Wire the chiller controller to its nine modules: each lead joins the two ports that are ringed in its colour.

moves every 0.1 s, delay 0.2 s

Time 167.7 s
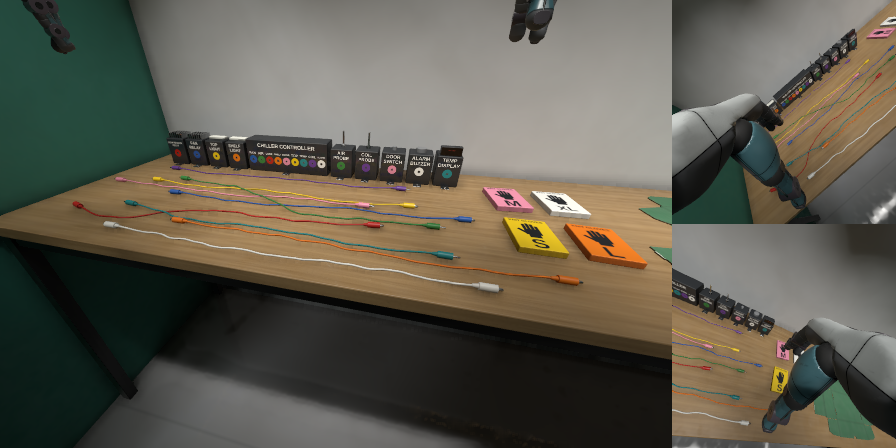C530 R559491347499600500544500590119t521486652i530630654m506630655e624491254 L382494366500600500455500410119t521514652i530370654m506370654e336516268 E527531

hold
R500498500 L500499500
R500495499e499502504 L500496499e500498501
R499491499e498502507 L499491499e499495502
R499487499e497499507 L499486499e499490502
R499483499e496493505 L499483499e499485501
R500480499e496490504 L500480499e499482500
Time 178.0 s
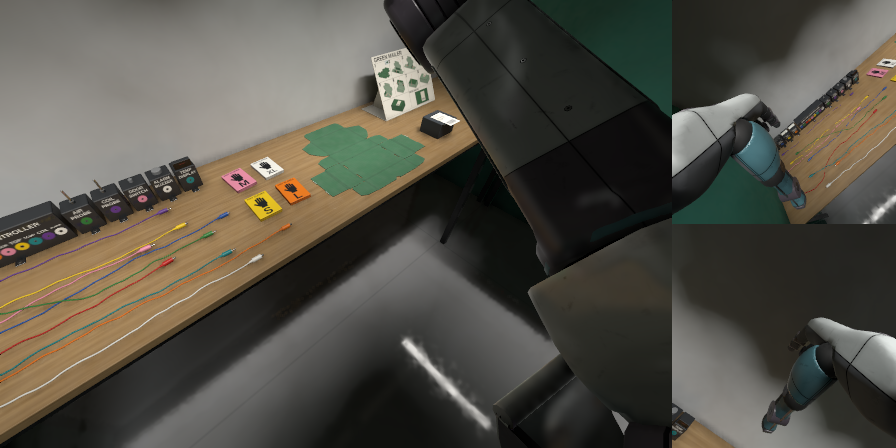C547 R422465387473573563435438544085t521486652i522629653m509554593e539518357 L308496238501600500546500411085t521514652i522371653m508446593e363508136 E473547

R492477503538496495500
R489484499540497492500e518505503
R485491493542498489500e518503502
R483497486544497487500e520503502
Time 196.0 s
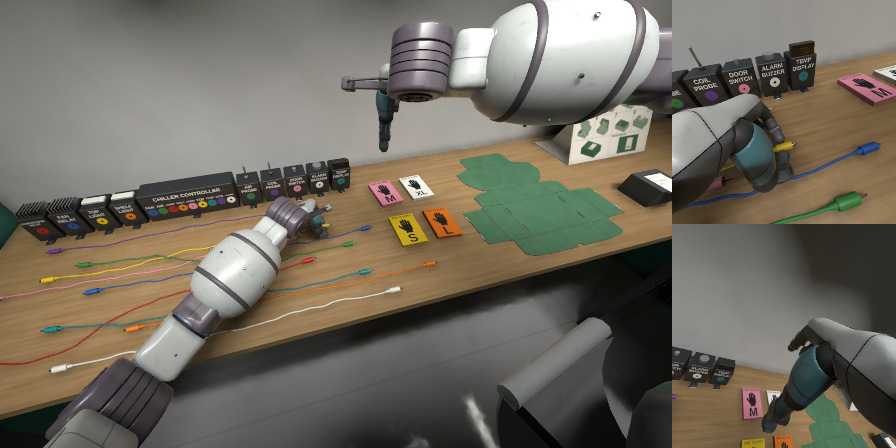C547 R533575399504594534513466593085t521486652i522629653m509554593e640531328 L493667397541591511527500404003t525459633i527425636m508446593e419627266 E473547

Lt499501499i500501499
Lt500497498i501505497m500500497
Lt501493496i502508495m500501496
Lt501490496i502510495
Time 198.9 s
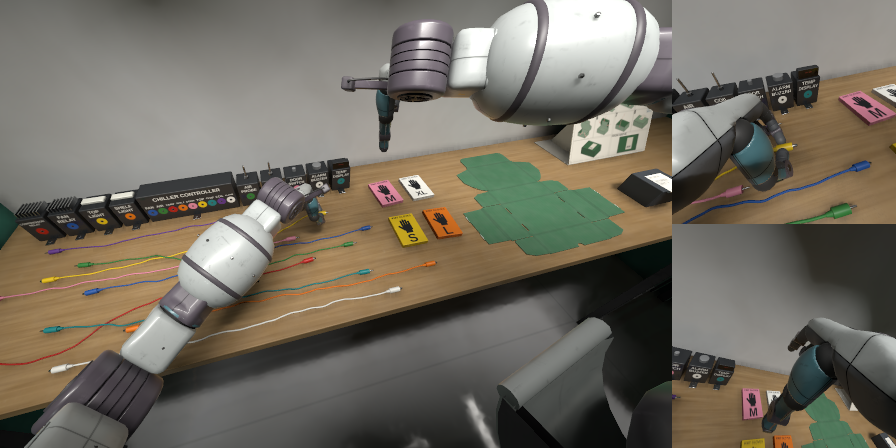C547 R533575399504594534513466593085t521486652i522629653m509554593e640531327 L489650397541590514534499406000t524457633i528429635m508444579e414624267 E473547

L461463494497481496500t502494497i501505497e487494498
L462464495497481497500t502492497i501506497e488492501
L461464495497481497500t502491496i501507496e490491502
L461468495497481496500t501490496i501508496e492493501
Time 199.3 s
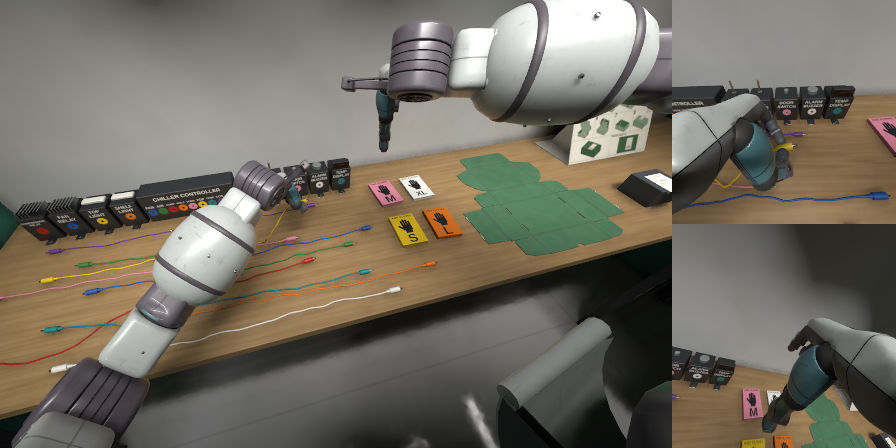C547 R533575399504594534513466593085t521486652i522629653m509554593e640531327 L473635395543588521556492418000t525457633i527429635m508444579e409622266 E473547

L460471494497481496500t502490495i502509495e492493501
L458478494497481496500e492495500
L457483495498481496500t502489495i502510496e493496498
L456491495498481496500e493499495
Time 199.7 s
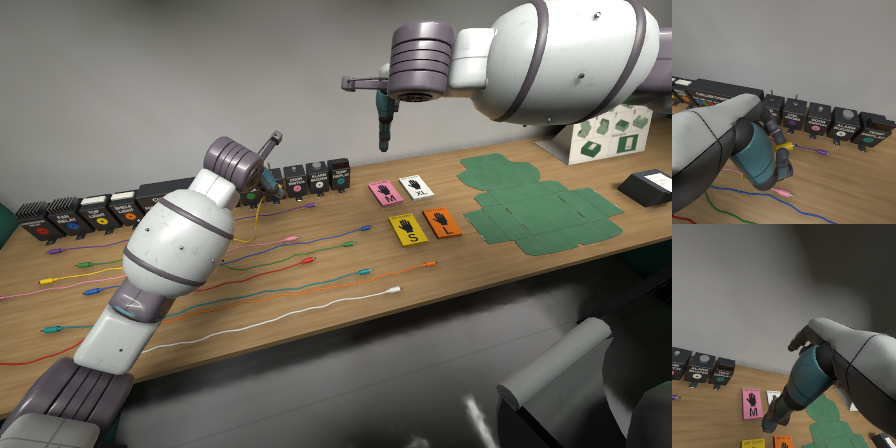C547 R533575399504594534513466593085t521486652i522629653m509554593e640531327 L457623393541586529576486436000t525456633i527429635m508444579e406620265 E473547

L455498494498481496500e493501493
L453507493499481496500e493505489
L452514493500481496500e494508486
L453523493500482497500e495511483
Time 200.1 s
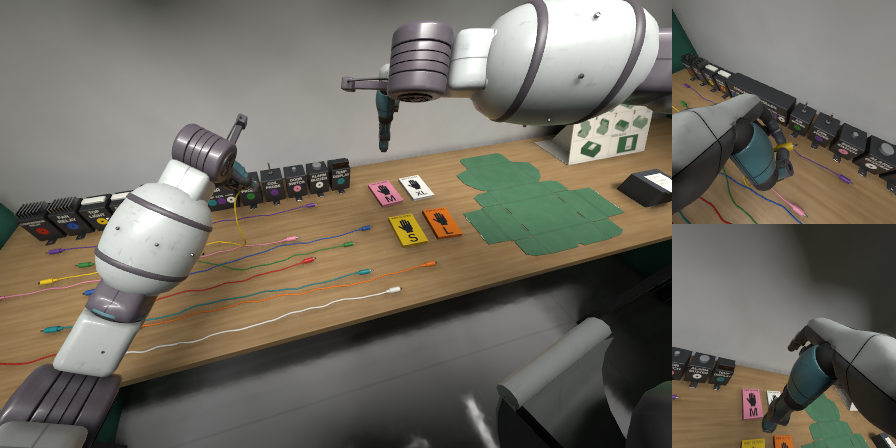C547 R533575399504594534513466593085t521486652i522629653m509554593e640531327 L439620391538584538589479459000t525456633i528430635m508444579e403621262 E473547

L454530494500483497500e496512482
L456533494501483497500e497512482
L456535494501484497500t501491496i501508496e498512482
L458536495501484497500t501490495i501509495e500511484
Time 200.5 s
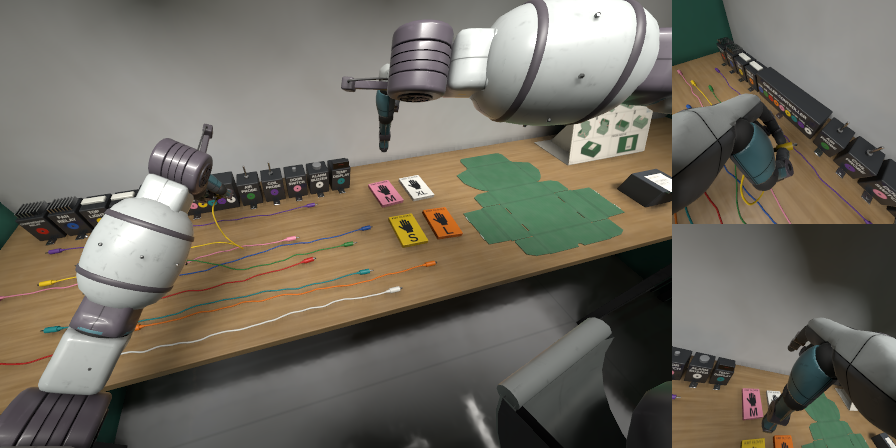C547 R533575399504594534513466593085t521486652i522629653m509554593e640531327 L419630388532582547595474482000t525456633i528430635m508444579e401625255 E473547

L459537497500484497500t501491496i501508496e502509489
L466537503498484496500t502489495i502509495e508505501
L473537511495483495500i502510495e514500515
L484534520493483495500e520492530
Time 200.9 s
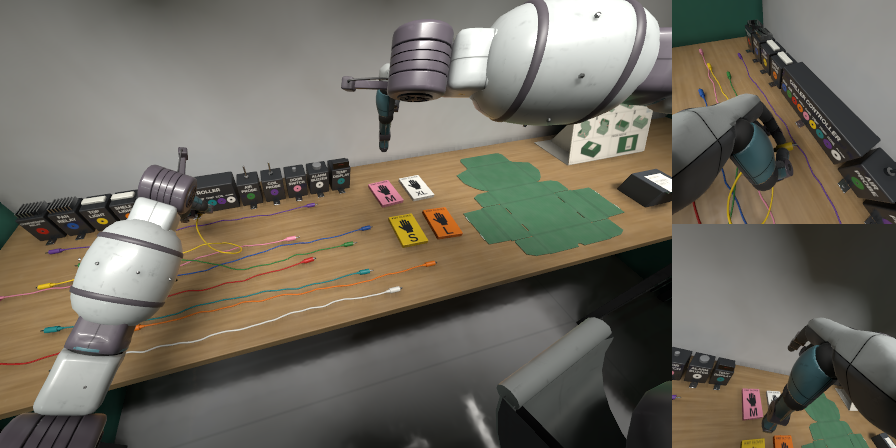C547 R533575399504594534513466593085t521486652i522629653m509554593e640531328 L402644387525581554595469503000t525456633i527430635m508444579e402629250 E473547

L491529525491484495500
L496516524492488496500
L497505519495493498500
L498500512497496500500
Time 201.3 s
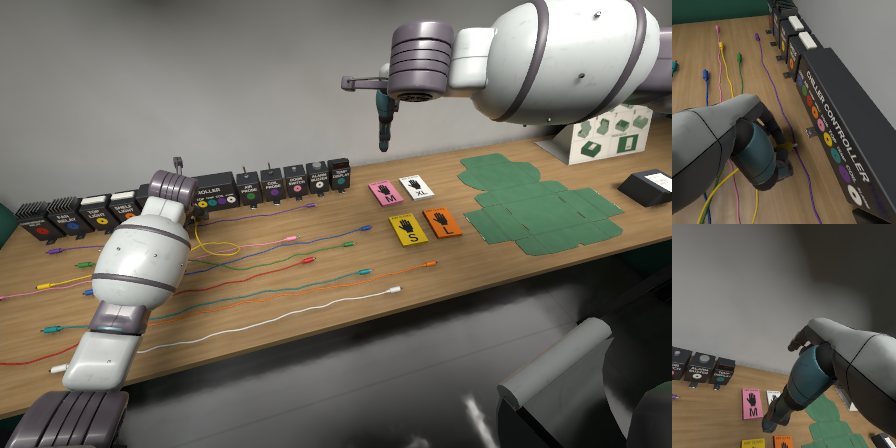C547 R533575399504594534513466593085t521486652i522629653m509554593e640531327 L395658395520584550589463528000t525456633i527430635m508444579e410624264 E473547

L499499507
L499499504t502492497i501506497
L500500503t501495498i500504498
hold
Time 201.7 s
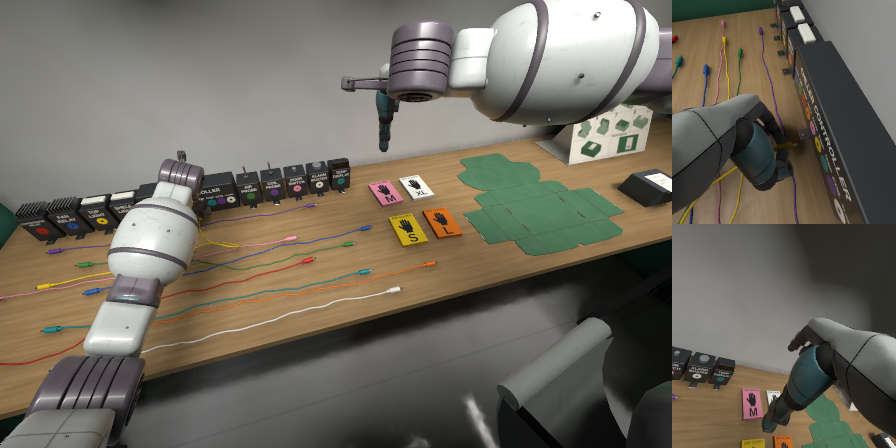C547 R533575399504594534513466593085t521486652i522629653m509554593e640531328 L394658399518586548587463533000t525456633i527430635m508444579e412621269 E473547

hold
hold
hold
hold
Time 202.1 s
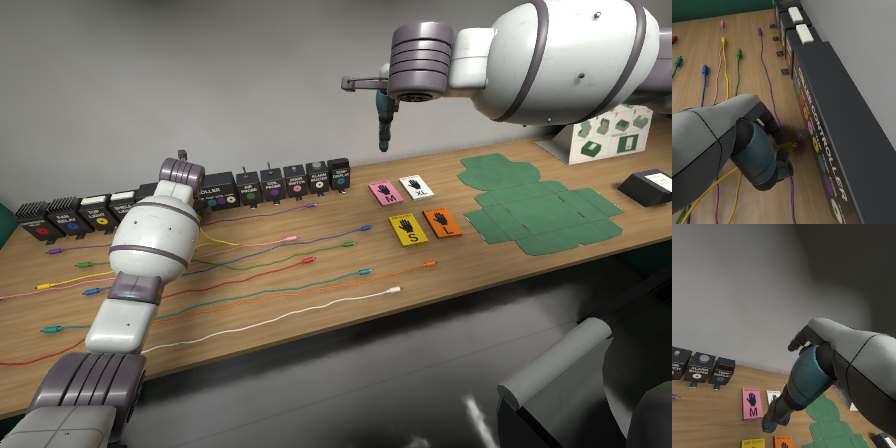C547 R533575399504594534513466593085t521486652i522629653m509554593e640531327 L394658400518586548587463533000t525457633i527429635m508444579e412620269 E473547

hold
L500500505501501500500
L500500511501502500500
L500499514501503500500
L499499514
L498500511500501500500
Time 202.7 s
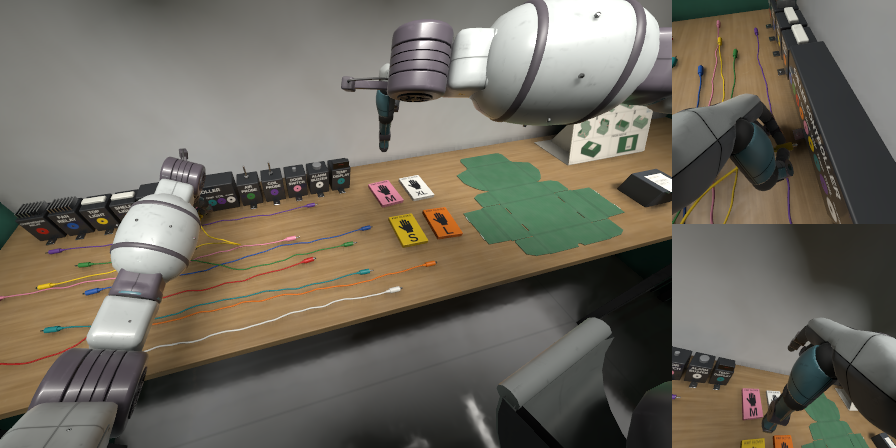C547 R533575399504594534513466593085t521486652i522629653m509554593e640531327 L394658403519585548588463531000t525457633i527429635m508444579e413618272 E473547

L498500509
L498500507
L499500505
L500500503
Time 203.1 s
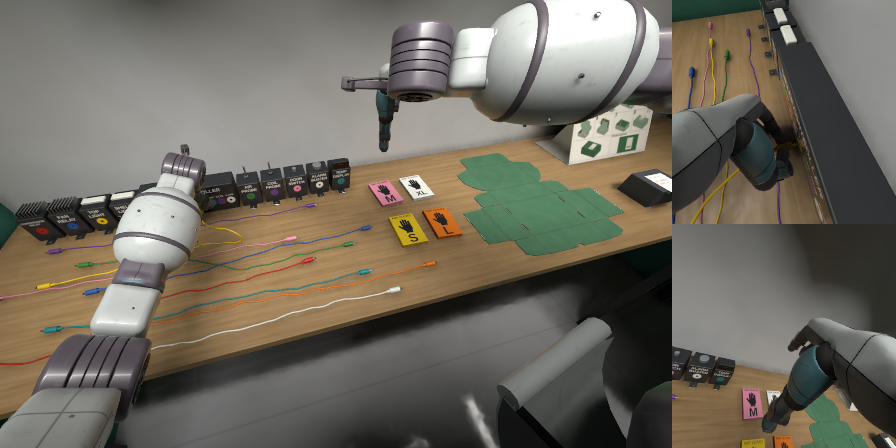C547 R533575399504594534513466593085t521486652i522629653m509554593e640531327 L393658407520585548588463530000t525457633i527429635m508444579e414615275 E473547

hold
hold
hold
hold
